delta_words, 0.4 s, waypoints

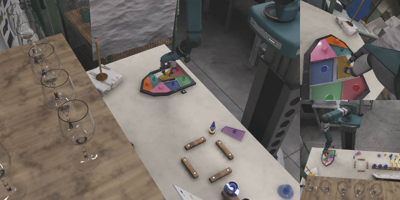R 74 1111 1235, -4 99 -11, -96 0 30, 6, tips 16 31 124, 16 59 126, 6 45 63. Camera 1151, -1 73 69, 100 1 0

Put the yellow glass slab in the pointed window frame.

R right 1 down 4 near 1 tipaway 0 close 6t501512497i502489496m500500501
